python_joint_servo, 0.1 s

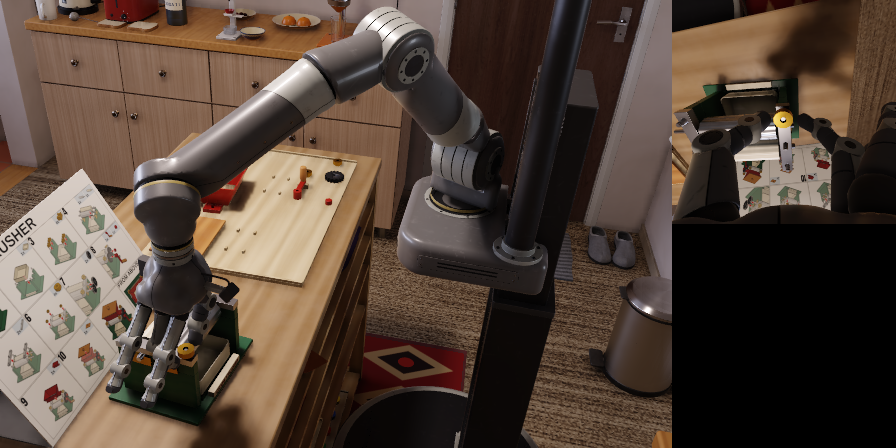R joints -65 41 -17 79 -8 73 -54, 441 515 141, 0 0 -100, 19 98 0, 35, tips 0 -30 175, 30 123 158, 0 28 178, -30 125 157. Torso joints 798. Base. Camera 36 1229 877, 19 -82 -53, -97 -25 4
arm.servo_j([-1.132, 0.707, -0.305, 1.385, -0.133, 1.275, -0.945])
arm.gripper.move(0.035)
arm.move_thumb(0.000, -0.030, 0.175)
arm.move_index(0.030, 0.123, 0.158)
arm.move_middle(0.000, 0.028, 0.178)
arm.move_ring(-0.030, 0.125, 0.157)
torso.move(0.798)
base.move(0.000, 0.000, 0.000)

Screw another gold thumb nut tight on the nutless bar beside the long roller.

arm.servo_j([-1.132, 0.702, -0.306, 1.378, -0.140, 1.290, -0.947])
arm.gripper.move(0.036)
arm.move_thumb(0.000, -0.030, 0.176)
arm.move_index(0.030, 0.124, 0.158)
arm.move_middle(0.000, 0.028, 0.177)
arm.move_ring(-0.030, 0.124, 0.157)
